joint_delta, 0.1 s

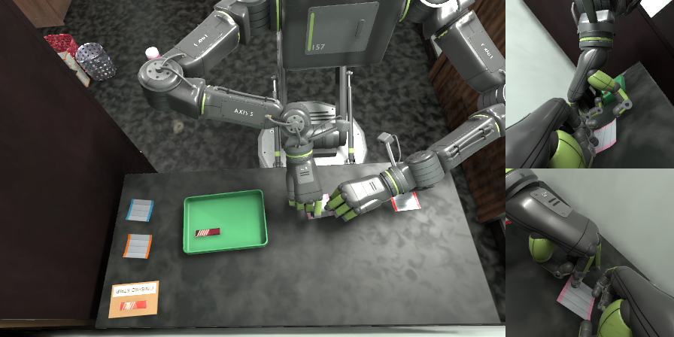R joints 96 40 -102 119 49 -69 81, 490 -93 789, 7 2 -100, 98 15 8, 22, tips 16 21 106, 17 73 107, 6 44 74, -10 40 66, -21 39 60. L joints 64 35 -73 96 103 -24 -36, 509 -48 796, 19 -57 -80, -25 76 -60, 0, tips 21 -44 80, 17 -46 124, 6 -43 74, -10 -40 67, -22 -39 60. Torso joints 238. Base. Camera 754 -172 1512, -45 -8 -89, 0 100 -9

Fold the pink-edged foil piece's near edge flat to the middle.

R492499495499488504505501t500500500i500499500m500500500r500500500l500500500 L492500504497504500489500t500499500i499499501m500500500r500500500l500500500 B500500500
